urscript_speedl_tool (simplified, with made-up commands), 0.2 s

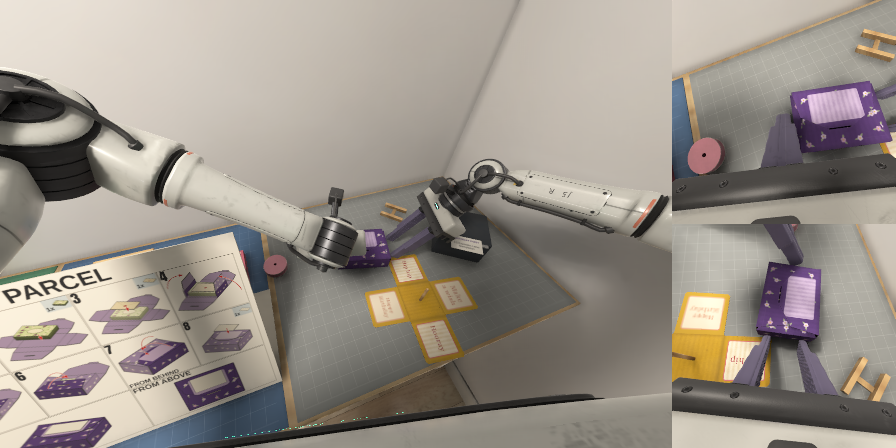R 156 481 355, -58 82 -4, -7 0 100, 44. L -15 469 343, -4 82 57, 100 0 7, 0. Base. Camera 1362, 0 75 67, 100 0 0

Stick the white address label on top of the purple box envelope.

right: speedl(in_tool([-0.010, -0.001, -0.006, 0.00, 0.00, 0.00]), a=5)
right: rq_move(166)
left: speedl(in_tool([0.002, -0.012, 0.000, 0.00, 0.00, 0.00]), a=5)
left: rq_move(255)
set_base([0.000, 0.000, 0.00])
